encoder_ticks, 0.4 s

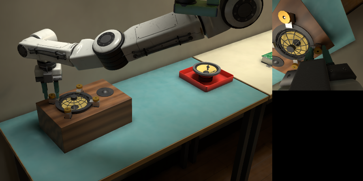R joints -23 66 73 41 -62 -83 -133, 964 -15 958, 0 0 -100, 89 45 0, 32. Torso joints 577. Base. Camera 329 967 1650, 25 -82 -51, -96 -29 0
1781,2803,2873,2519,1346,1103,539,32,577,0,0,2048

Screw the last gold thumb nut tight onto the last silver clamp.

1781,2809,2886,2516,1333,1107,324,16,576,0,0,2048
